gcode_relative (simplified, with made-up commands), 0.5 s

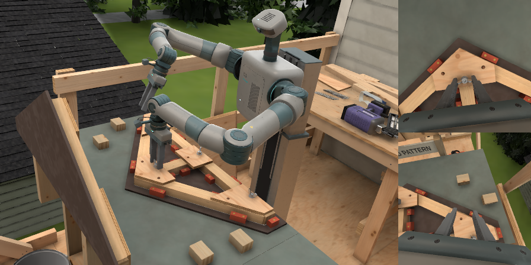R 578 -184 161, 42 4 -91, -11 -99 -10, 48. L 625 154 74, 0 0 -100, 20 -98 0, 43. Base. Camera 1085 1395 977, -40 -77 -49, -91 41 9

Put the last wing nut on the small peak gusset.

T2 G91 G1 X0.1 Y0.8 Z-0.5 A-0.1 B0.2 C-44.1 S32.8
